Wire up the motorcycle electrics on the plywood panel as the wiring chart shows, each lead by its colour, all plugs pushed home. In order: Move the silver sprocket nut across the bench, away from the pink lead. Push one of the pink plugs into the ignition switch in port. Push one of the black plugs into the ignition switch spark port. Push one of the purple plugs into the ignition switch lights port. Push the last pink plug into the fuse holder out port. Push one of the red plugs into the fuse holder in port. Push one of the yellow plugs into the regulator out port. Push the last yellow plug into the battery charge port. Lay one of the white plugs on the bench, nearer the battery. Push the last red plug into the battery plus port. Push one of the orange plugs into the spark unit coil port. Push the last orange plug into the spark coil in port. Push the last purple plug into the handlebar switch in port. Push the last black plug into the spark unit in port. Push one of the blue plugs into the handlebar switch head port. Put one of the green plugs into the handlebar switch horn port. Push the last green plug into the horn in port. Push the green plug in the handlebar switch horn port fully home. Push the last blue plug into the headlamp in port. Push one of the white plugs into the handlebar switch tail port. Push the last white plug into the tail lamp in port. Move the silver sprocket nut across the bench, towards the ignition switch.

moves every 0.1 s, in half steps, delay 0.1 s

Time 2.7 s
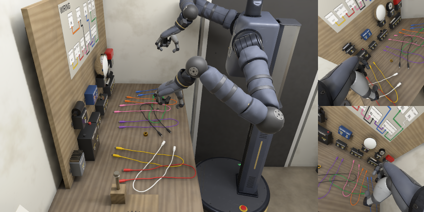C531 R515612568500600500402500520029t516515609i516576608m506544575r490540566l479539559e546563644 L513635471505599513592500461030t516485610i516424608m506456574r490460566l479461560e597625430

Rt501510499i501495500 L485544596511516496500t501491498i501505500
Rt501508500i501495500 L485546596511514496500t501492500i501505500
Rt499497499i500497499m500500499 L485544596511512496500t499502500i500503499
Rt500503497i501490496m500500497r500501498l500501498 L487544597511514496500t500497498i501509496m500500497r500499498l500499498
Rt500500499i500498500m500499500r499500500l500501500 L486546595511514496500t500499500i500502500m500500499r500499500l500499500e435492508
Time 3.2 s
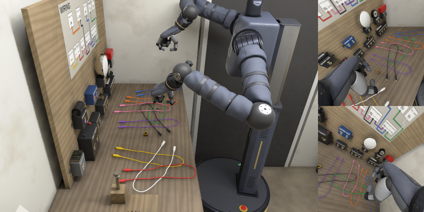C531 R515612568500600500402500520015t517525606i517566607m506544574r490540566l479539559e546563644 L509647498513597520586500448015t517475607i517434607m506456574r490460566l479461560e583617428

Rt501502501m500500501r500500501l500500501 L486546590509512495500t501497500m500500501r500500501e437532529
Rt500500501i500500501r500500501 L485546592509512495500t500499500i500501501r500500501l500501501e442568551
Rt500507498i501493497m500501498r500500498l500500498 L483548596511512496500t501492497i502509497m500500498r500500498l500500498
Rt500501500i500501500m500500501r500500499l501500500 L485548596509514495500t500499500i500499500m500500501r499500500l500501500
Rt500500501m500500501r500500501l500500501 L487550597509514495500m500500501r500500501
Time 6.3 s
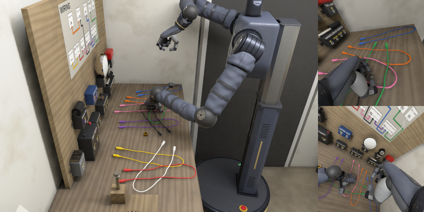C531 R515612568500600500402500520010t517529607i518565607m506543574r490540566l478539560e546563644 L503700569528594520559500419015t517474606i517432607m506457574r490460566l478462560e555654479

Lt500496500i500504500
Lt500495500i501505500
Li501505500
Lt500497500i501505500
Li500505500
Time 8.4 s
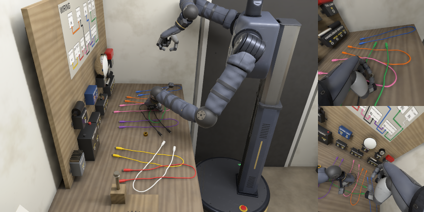C531 R515612568500600500402500520010t517529607i518565607m506543574r490540566l478539560e546563644 L503700569528594520559500419004t518468607i518442609m506456565r490459558l479460552e555654479

L500482500
L497480501
L499478502i502508496m500499499r500499499l500499499
L500480500
L501486498
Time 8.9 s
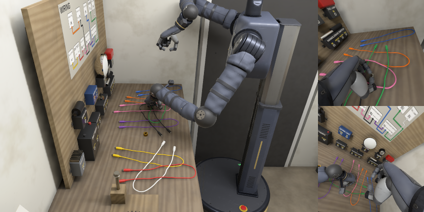C531 R515612568500600500402500520010t517529607i518565607m506543574r490540566l478539560e546563644 L503695569528594520558500419004t518467607i518442609m506455563r490458557l478459551e554653478

hold
L500500500
hold
hold
L502484501
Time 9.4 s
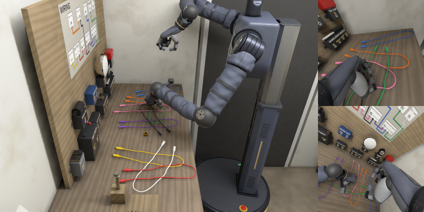C531 R515612568500600500402500520010t517529607i518565607m506543574r490540566l478539560e546563644 L503694569528594520559500419004t518468607i519442609m506455563r490458556l478458551e554653478

L504466500
L513450499
L525440498
L538442497
L549452498
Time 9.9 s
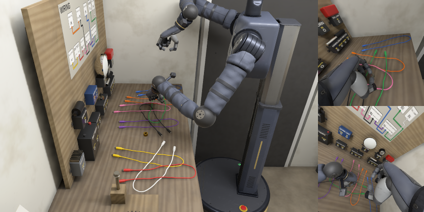C531 R515612568500600500402500520010t517529607i518565607m506543574r490540566l478539560e546563644 L506684569527594520559500419004t518468607i519442609m506455563r490458556l478458551e553651476

L559468496
L565482496501500498500
L568500495
L568514495
L561530497
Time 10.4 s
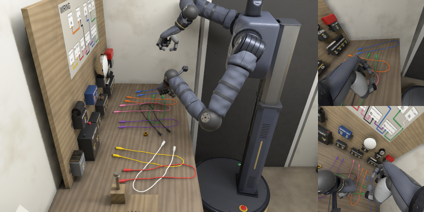C531 R515612568500600500402500520010t517529607i518565607m506543574r490540566l478539560e546563644 L524677568528594520559500419004t518468607i519442609m506455563r490458556l478458551e561653469

L554544498
L543554497
L532560497t501493496r500499499
L521556498
L512546499
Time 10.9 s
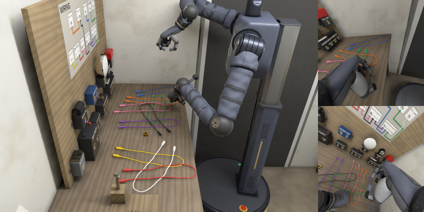C531 R515612568500600500402500520010t517529607i518565607m506543574r490540566l478539560e546563644 L536689567528594520559500419004t518467607i519442609m506455563r490458556l478458551e570656466

L504534500
L502524501
L500520500
L500516500
L500512500
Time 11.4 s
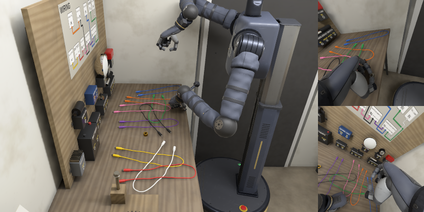C531 R515612568500600500402500520010t517529607i518565607m506543574r490540566l478539560e546563644 L537698567528594520559500419004t518467607i519442609m506455563r490457556l478458551e574657466

L500508500t500495498i500506497
L500504500t500498499i500502499
L500502500t500501500i500499500
Lt500503500i500498500
Lt500504500i500496500
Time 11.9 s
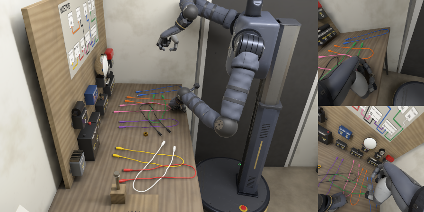C531 R515612568500600500402500520010t517529607i518565607m506543574r490540566l478539560e546563644 L537700567528594520559500419005t518468607i519441609m506455563r490457556l478458551e574657466

Lt500505500i500495500
Lt499506500i499489499m500501505r500502504l500501503
Lt499503500i498490499m500502507r500501503
Li498494499m500502507r500502506l501502506
Li499501500m500500506l500501503
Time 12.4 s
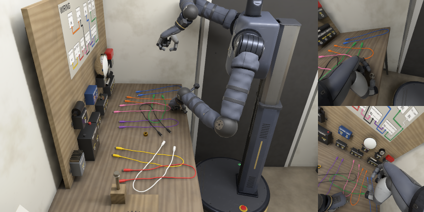C531 R515612568500600500402500520010t517529607i518565607m506543574r490540566l478539560e546563644 L537700567528594520559500419017t518475607i517429608m506456568r490458559l478459553e574657466

Lm500500504
Lm500500503r500500502l500500502
Li500501500r500500502
Li500501500r500500502
Lr500500502l501500502
hold
L500498500
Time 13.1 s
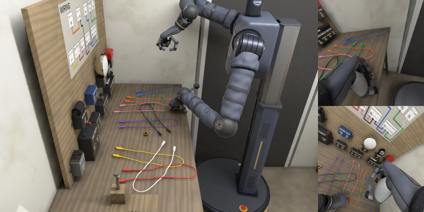C531 R515612568500600500402500520010t517529607i518565607m506543574r490540566l478539560e546563644 L537700567528594520559500419015t517475607i517432608m506457574r490460565l479461559e574657466

L500486500
L499472497
L496456494
L492450488
L488458482
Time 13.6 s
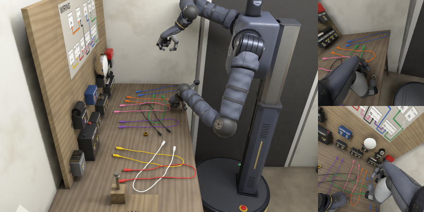C531 R515612568500600500402500520010t517529607i518565607m506543574r490540566l478539560e546563644 L536691566528594520559500419015t517475607i517432608m506457574r490460566l479461559e572655464

L488472477500500500500
L487484479
L490494483
hold
hold
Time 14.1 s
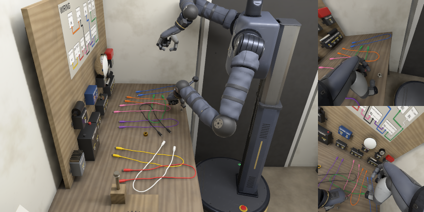C531 R515612568500600500402500520010t517529607i518565607m506543574r490540566l478539560e546563644 L534687561528594520559500419015t517475607i517432608m506457574r490460566l479461559e570652460

L500500500
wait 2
B500500503
B500500509
B500500517
B500500524
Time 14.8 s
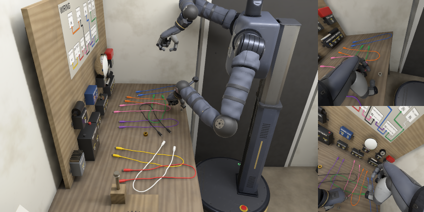C531 R515612566500600500402500518010t517529607i518565607m506543574r490540566l478539560e544563642 L534687559527594521561500421015t517475607i517432608m506457574r490460566l479461559e572652459

B500500531
R501500498 B500500536
B500500542
B500500548
L501500498 B500500554
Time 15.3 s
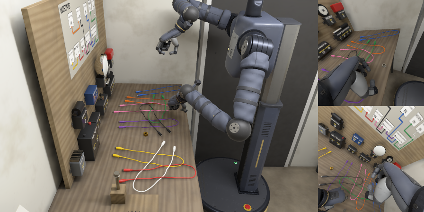C531 R514612549500600500400500503010t517529607i518565607m506543574r490540566l478539560e532563629 L534687545524594524572500430015t517475607i517432608m506457574r490460566l479461559e587652452

B500500558
R501500498 B500500563
B500500567
R501498498 B500500571
B500500574
